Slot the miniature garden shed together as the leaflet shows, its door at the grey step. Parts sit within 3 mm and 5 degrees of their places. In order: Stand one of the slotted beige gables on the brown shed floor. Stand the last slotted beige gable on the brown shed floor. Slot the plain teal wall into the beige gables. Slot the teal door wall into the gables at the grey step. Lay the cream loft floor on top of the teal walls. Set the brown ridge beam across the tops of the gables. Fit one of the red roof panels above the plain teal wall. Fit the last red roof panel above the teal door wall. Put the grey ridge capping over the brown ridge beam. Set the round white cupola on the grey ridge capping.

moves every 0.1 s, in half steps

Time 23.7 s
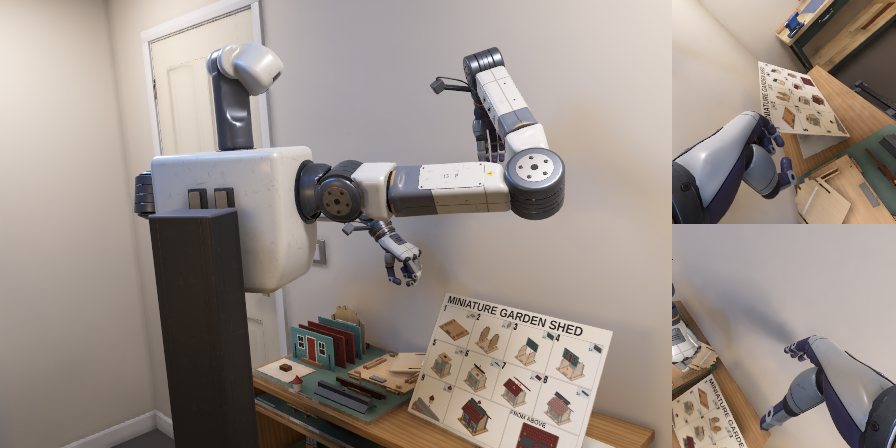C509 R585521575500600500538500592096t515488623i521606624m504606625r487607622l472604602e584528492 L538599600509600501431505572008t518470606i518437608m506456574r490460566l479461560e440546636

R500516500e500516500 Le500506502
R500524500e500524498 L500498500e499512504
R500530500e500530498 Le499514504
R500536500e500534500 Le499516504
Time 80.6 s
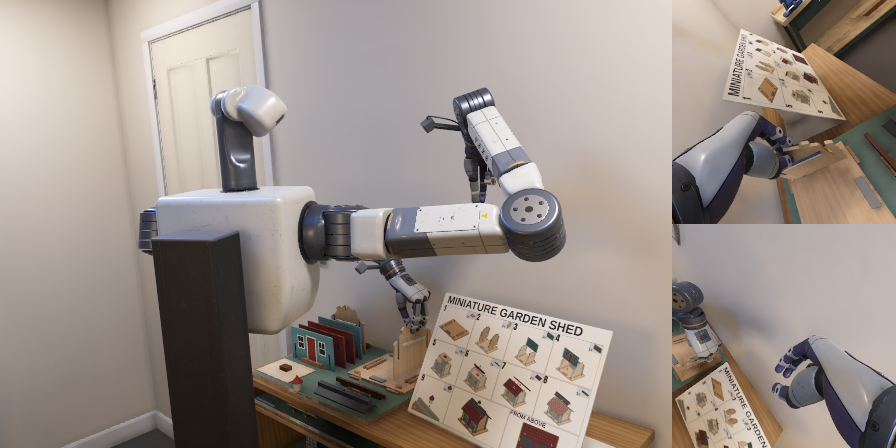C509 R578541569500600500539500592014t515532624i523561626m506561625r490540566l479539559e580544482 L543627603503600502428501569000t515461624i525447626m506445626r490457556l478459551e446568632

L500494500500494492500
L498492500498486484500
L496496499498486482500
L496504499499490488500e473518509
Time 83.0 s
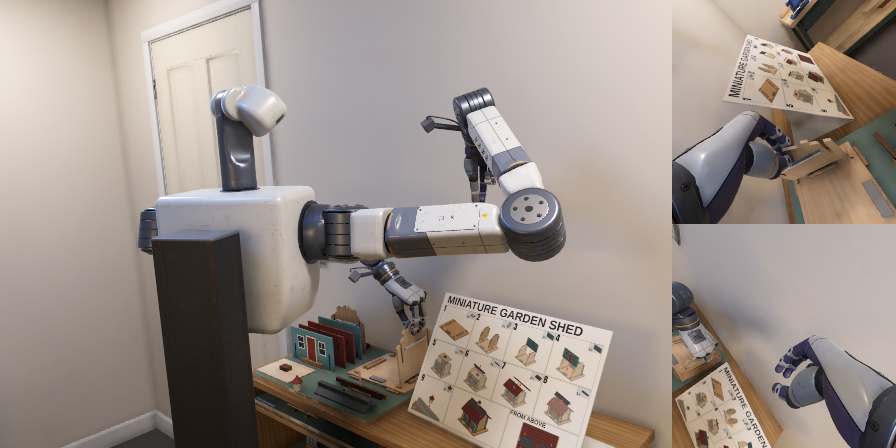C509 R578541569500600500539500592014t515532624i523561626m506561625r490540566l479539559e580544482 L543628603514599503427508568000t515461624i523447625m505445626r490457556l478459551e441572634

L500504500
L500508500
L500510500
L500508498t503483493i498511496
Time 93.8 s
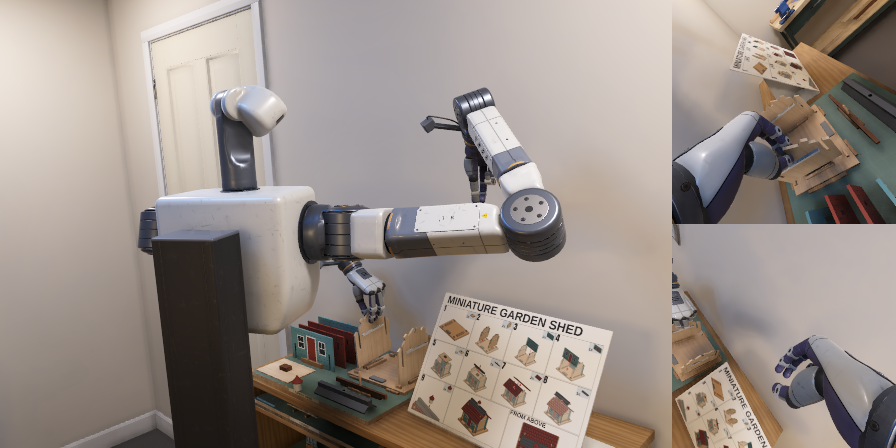C509 R578541569500600500539500592014t515532624i523561626m506561625r490540566l479539559e580544482 L517628630509600500431506572000t515460624i523446626m506445625r490457556l478458551e418572643

hold
hold
hold
L500500502500502500500
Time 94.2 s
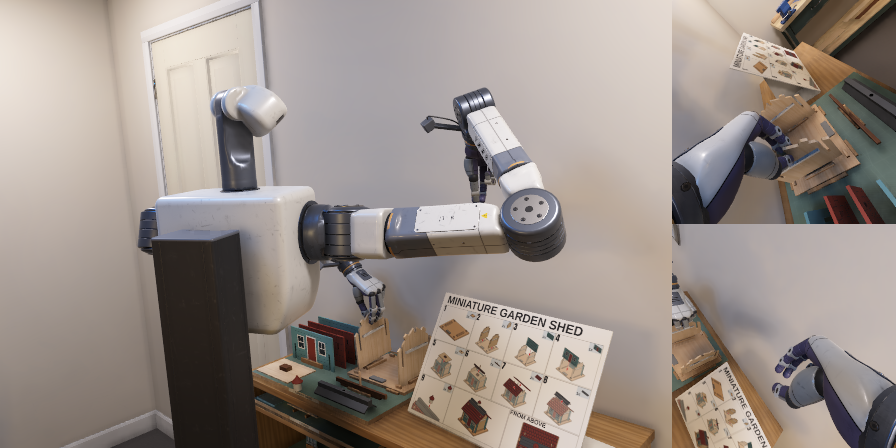C509 R578541569500600500539500592014t515532624i523561626m506561625r490540566l479539559e580544482 L517628630509600500430507572000t515460624i523446626m506445625r490457556l478458551e417573643

Le504494501
L500504502498504500500
L500508502
L498510499
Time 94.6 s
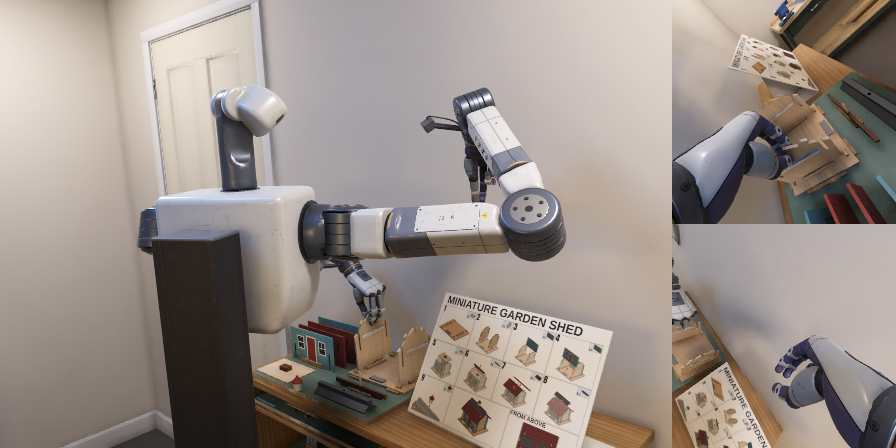C509 R578541569500600500539500592014t515532624i523561626m506561625r490540566l479539559e580543482 L517629631509600499432507573000t515460624i523446626m506445625r490457556l478458551e418573643

L497506495
L497506497
L500504500499500502500
L503504503497500503500
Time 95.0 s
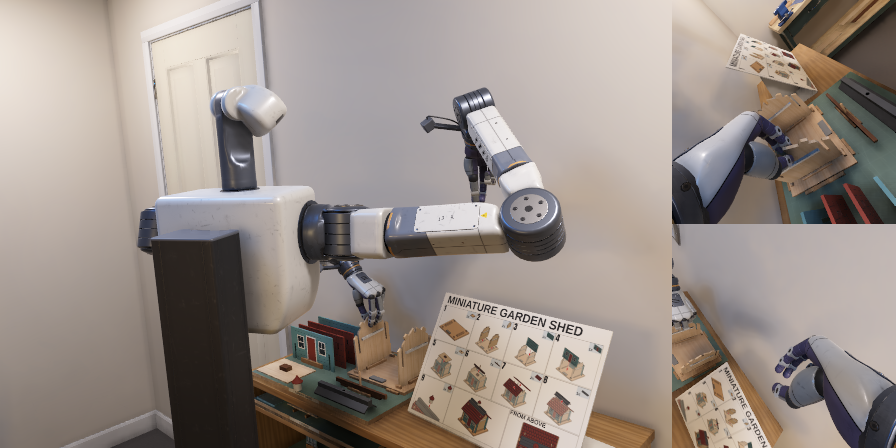C509 R578541569500600500539500592014t515532624i523561626m506561625r490540566l479539559e580543482 L516630630508600498432507573000t515460624i523446626m506445625r490457556l478458551e418573643

L505504505495500503500
L505506505495500505500
L505506505497500505500
L505504505497500503500
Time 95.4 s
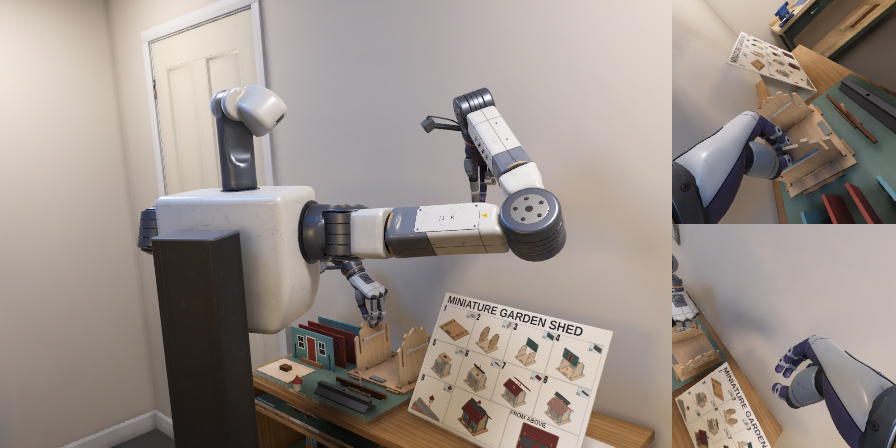C509 R578541569500600500539500592014t515532624i523561626m506561625r490540566l479539559e580543482 L517632631505600496432507573000t515460624i523446626m506445625r490457556l478458551e421574642

L505504505497500503500
L503504505
hold
hold
hold
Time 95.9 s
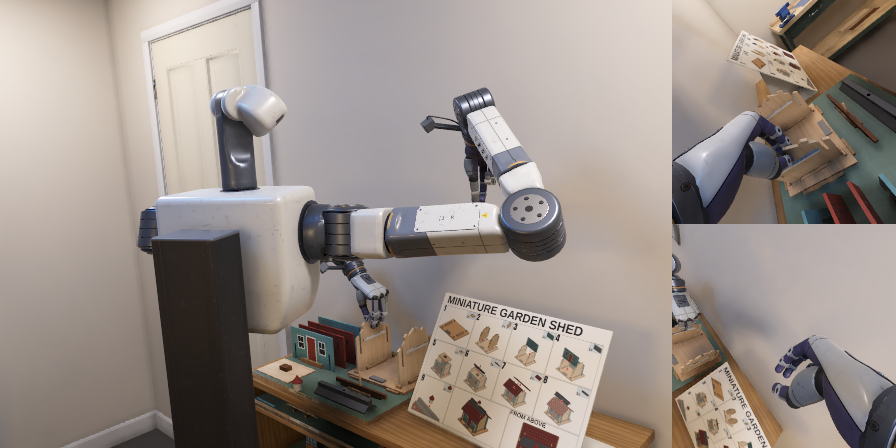C509 R578541569500600500539500592014t515532624i523561626m506561625r490540566l479539559e580543482 L518632632504600494432507573001t515461624i523446626m506445625r490457556l478458551e423574641

Lt501492498i499505498m500503499
Lt501500500i500501500m500501500
Lt500502500i500498500m500498500
Lt500503500i500496500m500496500
hold
Lm500498500
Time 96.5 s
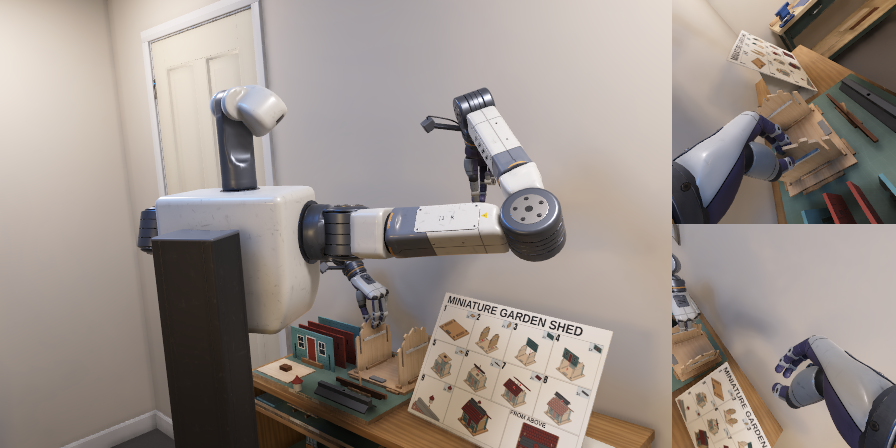C509 R578541569500600500539500592014t515532624i523561626m506561625r490540566l479539559e580543482 L518632632504600494432507573008t515464624i523442626m506442625r490457556l478458551e423574641

Lt500501500i500498500r500502504l501502504
Lt500501500i501499500l500501503
Lr500502507l501502506
Lt500501500m501499500r500500504
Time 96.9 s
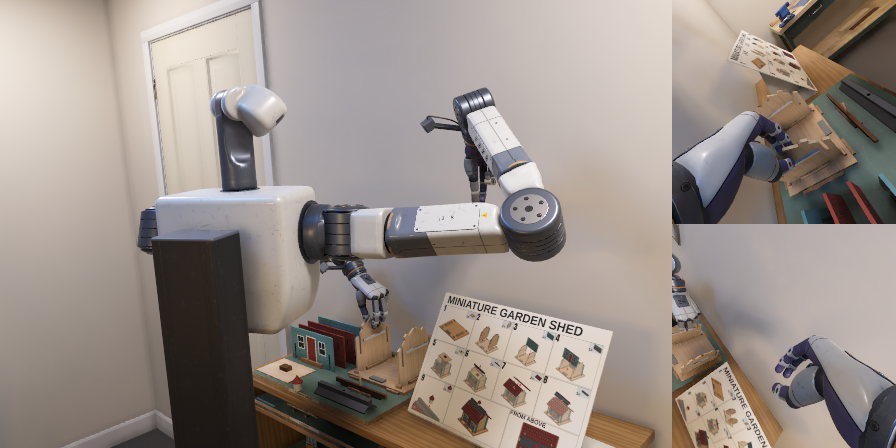C509 R578541569500600500539500592014t515532624i523561626m506561625r490540566l479539559e580543482 L518632632504600494432507573009t515465624i524441626m506441625r490459561l478461556e423574641

Lr500500504l501501504
Lr500500502
Lr500500502l500500502
L502498500
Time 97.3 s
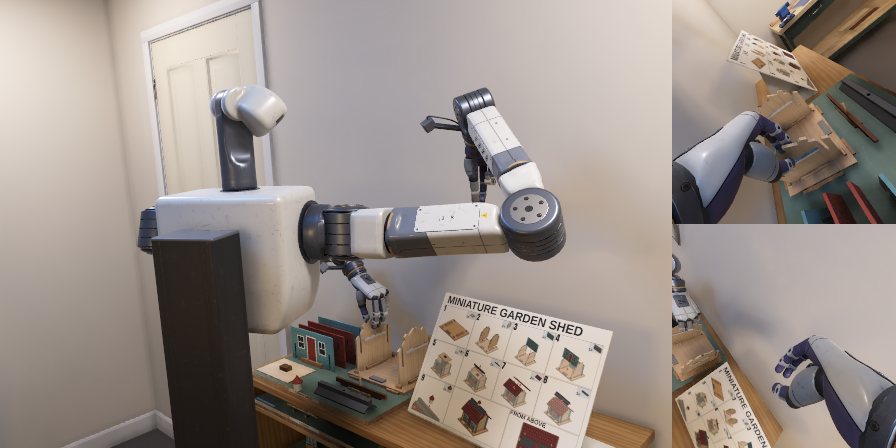C509 R578541569500600500539500592014t515532624i523561626m506561625r490540566l479539559e580543482 L518632632504600494432507573010t515466624i524441626m507441625r490459565l479461559e423574641

L500480500r500501501
L500460500r500501501
L500442500
L499436502500498500500e491462513
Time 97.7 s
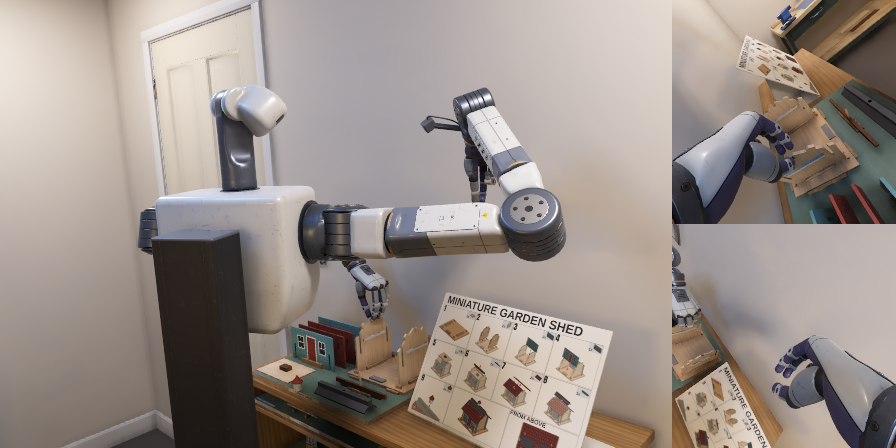C509 R578541569500600500539500592014t515532624i523561626m506561625r490540566l479539559e580543482 L518626632504600494432507573010t515466624i524441626m507440625r490460566l479461560e422572642

L491436513500482500500e471458517
L480444526500464500500e450460521
L468472537500446500500e426470518
L460498545500434500500
